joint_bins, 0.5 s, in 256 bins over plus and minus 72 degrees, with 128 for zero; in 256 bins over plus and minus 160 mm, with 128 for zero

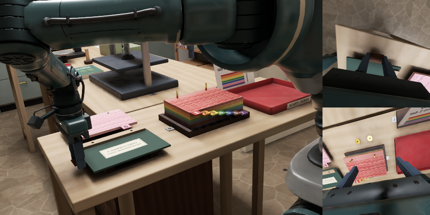R joints 113 36 -118 91 -72 76 58, 504 -186 207, 1 -1 -100, -15 -99 0, 110. L joints 94 57 -122 94 -90 62 -62, 455 343 32, 0 0 -100, 99 -14 0, 35. Torso joints 448. Base. Camera -252 615 423, 74 -58 -35, -64 -77 -8

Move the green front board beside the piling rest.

128 128 128 128 128 128 128 254 128 128 128 128 127 128 129 116 128 128 128 128
